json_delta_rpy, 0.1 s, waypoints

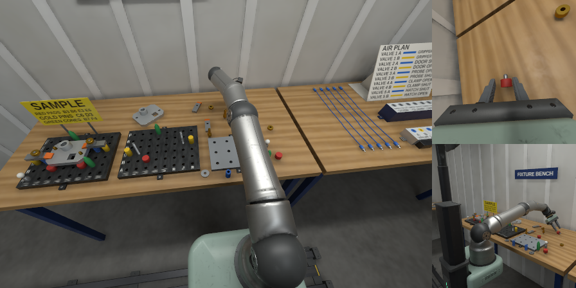R 797 -84 55, 12 -60 -79, -93 21 -30, 37. Base. Camera 8 141 666, 62 -7 -78, -12 -99 0

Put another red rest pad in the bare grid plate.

{"arm": {"position": {"x": 1.0, "y": 1.0, "z": -22.2}, "rotation": {"roll": 0.3, "pitch": -0.3, "yaw": -0.5}}}
